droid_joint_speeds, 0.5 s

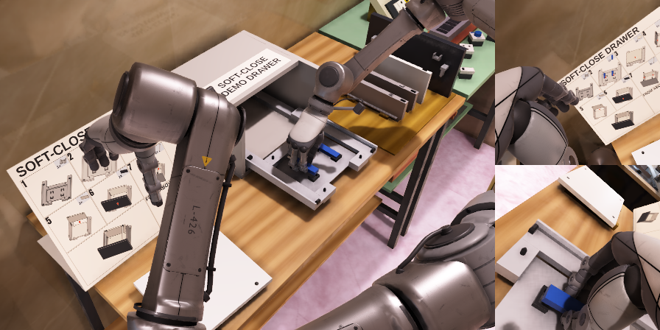R joints 82 52 -116 91 -29 24 94, 567 -106 56, 0 0 -100, 1 100 0, 13, tips 16 34 134, 26 62 135, 7 63 135, -11 47 60. L joints 39 76 -1 128 76 -101 48, 544 398 427, 0 0 -100, -100 0 0, 104, tips 9 10 133, 25 -112 135, 7 -113 135, -11 -113 131. Torso joints 778. Base. Camera 66 667 976, 47 -52 -71, -74 -67 0

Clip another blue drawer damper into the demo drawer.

[-0.04, 0.01, 0.02, 0.01, 0.02, -0.07, 0.02, 1.00, 0.000, 0.000, 0.000, 0.000, 0.000, 0.000, 0.000, 0.000, 0.000, 0.000, 0.000, 0.000, 0.00, 0.00, 0.00, 0.00, 0.00, 0.00, 0.00, 0.00, 0.000, 0.000, 0.000, 0.000, 0.000, 0.000, 0.000, 0.000, 0.000, 0.000, 0.000, 0.000, 0.000, 0.000, 0.000, 0.000]
